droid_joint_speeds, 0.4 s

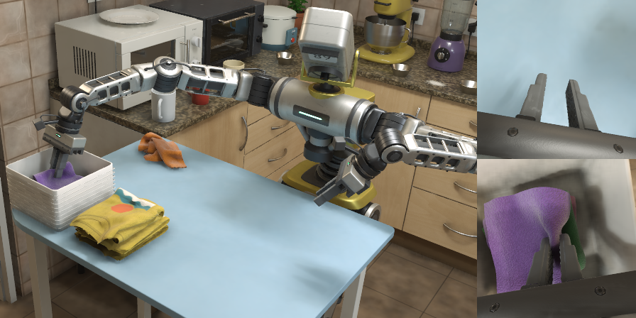R joints 106 40 -125 38 -65 66 -9, 632 -469 91, 33 -7 -94, 3 -100 8, 10. L joints 128 79 -111 122 -58 63 -27, 384 205 183, 24 -60 -76, -93 -37 0, 26. Torso joints 392. Base. Camera 1507 774 906, -72 -52 -46, -61 79 6

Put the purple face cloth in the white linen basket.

[0.06, 0.04, 0.00, 0.05, -0.01, 0.02, 0.08, 0.71, 0.00, 0.00, 0.00, 0.00, 0.00, 0.00, 0.00, 0.77, 0.000, 0.000, 0.000, 0.000]
